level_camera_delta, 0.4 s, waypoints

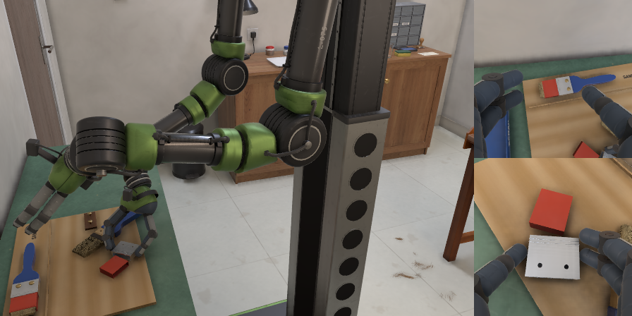R -274 648 815, -24 71 -66, -97 -13 21, 54, tips 0 -36 146, 12 35 147, -12 35 147. L -375 434 651, -70 71 -6, -8 0 100, 61, tips 0 39 146, 12 -39 147, -12 -39 147. Base. Camera 677, 0 45 89, 100 1 0

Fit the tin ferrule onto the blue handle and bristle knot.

R500500500500500500485t500510499i500492499m500492499 L500500500500500500501t500500500i500500500m500500500 B500500500
